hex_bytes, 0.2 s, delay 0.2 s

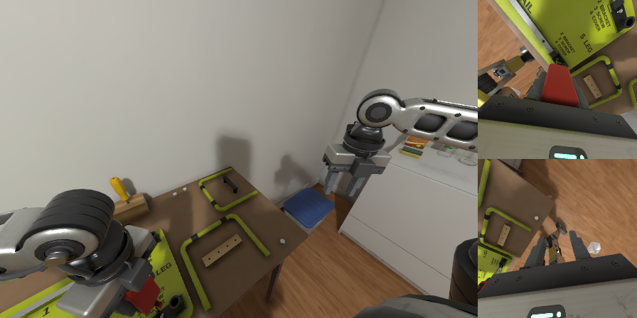R 258 294 299, 0 100 0, 99 0 -10, 46. L -186 369 110, -1 100 0, 21 0 98, 42. Base. Head -26 34. Camera 559, 0 55 83, 100 0 0

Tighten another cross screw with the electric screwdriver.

80080080080080080094E8007FE871800800800FCC800800800800800
